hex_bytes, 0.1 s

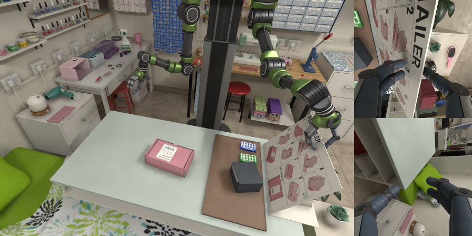R -291 711 1177, -42 52 -74, -26 -85 -45, 50, tips 0 -34 145, 12 33 146, -12 33 146. L 593 594 572, 8 97 -21, 95 -14 -27, 30, tips 0 25 145, 12 -23 146, -12 -22 147. Base. Camera 1156, 1 63 78, 100 -2 0

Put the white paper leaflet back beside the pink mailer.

80080080080080080099F800800800800800800800800800800800800800800800D398007F1800800800800800815800800800800
